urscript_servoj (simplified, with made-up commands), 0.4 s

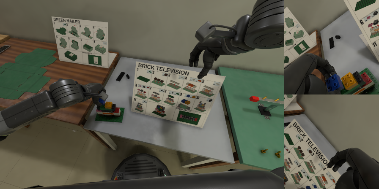R joints 139 63 -113 134 -97 76 -109, 378 -220 362, 0 0 -100, 100 1 0, 46, tips 15 16 125, 24 77 125, 6 77 126, -10 40 66, -22 39 60. L joints 50 54 -59 132 38 -82 59, 405 173 161, 0 -1 -100, -99 16 0, 26, tips 15 -25 124, 24 -66 126, 6 -66 125, -10 -42 56, -22 -42 51. Torso joints 293. Base. Camera 85 -5 634, 58 -4 -81, -7 -100 0
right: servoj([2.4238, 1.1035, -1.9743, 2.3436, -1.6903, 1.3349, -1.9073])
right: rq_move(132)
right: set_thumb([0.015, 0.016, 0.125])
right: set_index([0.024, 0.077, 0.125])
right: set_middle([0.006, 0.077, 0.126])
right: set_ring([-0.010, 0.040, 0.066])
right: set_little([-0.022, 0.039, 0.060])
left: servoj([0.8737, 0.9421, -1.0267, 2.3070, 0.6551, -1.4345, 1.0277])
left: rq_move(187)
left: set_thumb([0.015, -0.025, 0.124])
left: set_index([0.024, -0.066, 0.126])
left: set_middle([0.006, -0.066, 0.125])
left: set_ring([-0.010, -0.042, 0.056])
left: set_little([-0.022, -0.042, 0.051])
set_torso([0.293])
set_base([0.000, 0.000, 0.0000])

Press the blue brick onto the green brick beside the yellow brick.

right: rq_move(133)
right: set_middle([0.007, 0.078, 0.125])
right: set_little([-0.021, 0.039, 0.060])
left: servoj([0.8518, 0.9581, -1.0309, 2.2870, 0.6339, -1.4044, 1.0271])
left: rq_move(225)
left: set_thumb([0.018, -0.057, 0.113])
left: set_index([0.022, -0.049, 0.120])
left: set_middle([0.005, -0.052, 0.119])
left: set_little([-0.021, -0.042, 0.052])
set_base([0.000, 0.000, -0.0001])
